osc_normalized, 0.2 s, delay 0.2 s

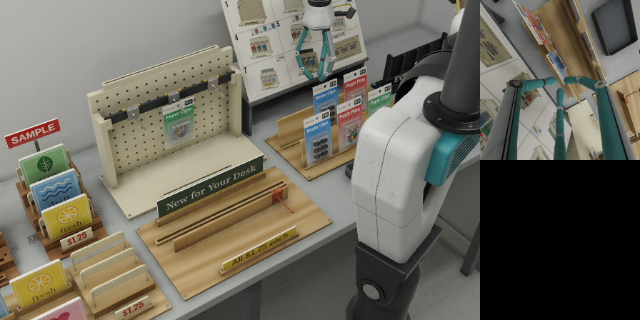R 495 -501 167, -10 3 -99, -24 97 6, 20, tips 0 -16 200, 14 8 200, -14 8 199. Base. Camera -210 652 1048, 48 -57 -66, -76 -65 0

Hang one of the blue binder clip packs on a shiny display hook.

[-0.013, 0.000, -0.091, 0.000, 0.000, 0.000, 0.77, 0.000, 0.000, 0.000, 0.000, 0.000, 0.000, 0.000, 0.000, 0.000, 0.000, 0.000, 0.000]
